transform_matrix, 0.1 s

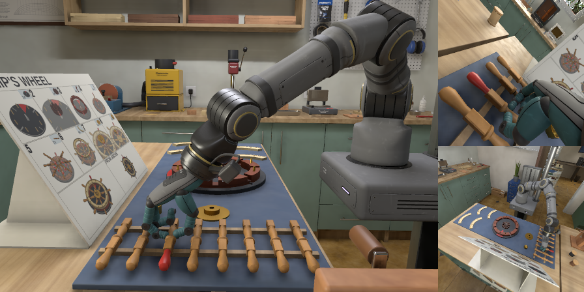R 528 339 16, -7 0 -100, 100 1 -7, 0, tips 15 30 90, 16 47 91, 5 37 57. Base. Camera 450 808 268, 1 -98 -21, -100 -2 1
matrix: -0.010 0.998 -0.068 0.528 1.000 0.010 0.002 0.339 0.003 -0.068 -0.998 0.016; gripper: 0.000; thumb: 0.015 0.030 0.090; index: 0.016 0.047 0.091; middle: 0.005 0.037 0.057
base: 0.000 0.000 0.000

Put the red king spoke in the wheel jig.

matrix: -0.009 0.998 -0.068 0.528 1.000 0.010 0.002 0.339 0.003 -0.068 -0.998 0.017; thumb: 0.016 0.035 0.088; index: 0.017 0.043 0.089; middle: 0.005 0.037 0.055
